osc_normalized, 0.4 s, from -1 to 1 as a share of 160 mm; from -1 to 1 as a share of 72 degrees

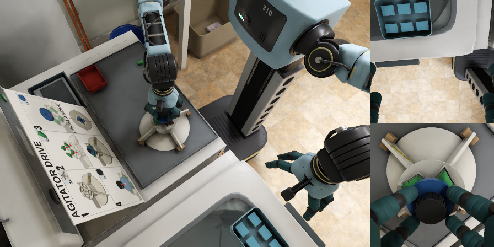R 476 65 136, 0 1 -100, -73 68 0, 28, tips 19 -22 131, 19 22 131, -19 22 131, -19 -23 131. L 349 451 300, 0 0 -100, 0 -100 0, 112, tips 19 66 131, 19 -66 131, -19 -66 131, -19 66 131. Base. Camera 648 421 882, -25 -35 -90, -86 51 4

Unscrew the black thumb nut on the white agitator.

[0.004, 0.000, 0.001, 0.000, 0.003, -0.661, 0.49, 0.000, 0.000, 0.000, 0.000, 0.000, 0.000, 0.000, 0.000, 0.000, 0.000, 0.000, 0.000, 0.000, 0.000, 0.000, 0.000, 0.000, 0.000, -1.00, 0.000, 0.000, 0.000, 0.000, 0.000, 0.000, 0.000, 0.000, 0.000, 0.000, 0.000, 0.000, 0.000, 0.000, 0.000]
